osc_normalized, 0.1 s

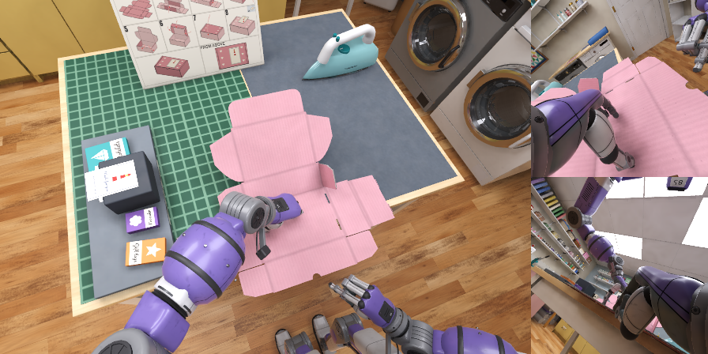R 207 17 6, 73 52 -44, 36 25 90, 0, tips 21 44 80, 18 48 124, 6 44 74, -10 40 66. L 394 86 16, 1 -1 -100, -19 98 -1, 50, tips 13 -2 124, 14 -90 125, 6 -44 73, -10 -41 65. Base. Camera 222 236 719, 40 -19 -90, -32 -95 6

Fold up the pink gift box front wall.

[0.006, 0.014, -0.018, 0.020, -0.024, -0.006, 1.00, 0.000, 0.000, 0.000, 0.000, 0.000, 0.000, 0.000, 0.000, 0.000, 0.000, 0.000, 0.000, 0.000, 0.000, 0.000, 0.000, 0.000, 0.000, -0.07, 0.000, 0.000, 0.000, 0.000, 0.000, 0.000, 0.000, 0.000, 0.000, 0.000, 0.000, 0.000, 0.000, 0.000, 0.000]
